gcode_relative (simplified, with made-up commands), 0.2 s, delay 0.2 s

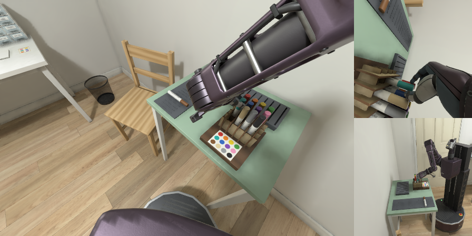R 442 -86 139, 20 -77 -60, 97 24 1, 11, tips 13 23 104, 13 56 105, 5 37 61, -8 34 55, -18 33 49. Base. Camera 123 20 410, 59 17 -79, 28 -96 0

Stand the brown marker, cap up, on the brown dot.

G91 G1 X7.7 Y22.6 Z-11.7 A11.8 B-1.1 C-4.4 S11.3
M100 (middle) 0.0 -0.7 1.0
